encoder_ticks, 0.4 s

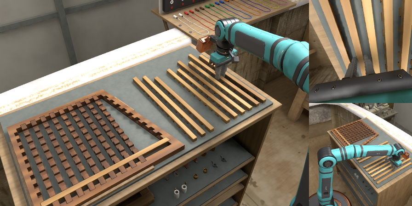R joints 2 6 97 0 76 -16, 718 -19 35, 0 0 -100, -25 97 0, 21. Camera -143 564 788, 70 -22 -67, -32 -95 -2
2066,2120,3154,2045,2916,1868,21

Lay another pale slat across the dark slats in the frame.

2066,2119,3146,2045,2927,1864,0
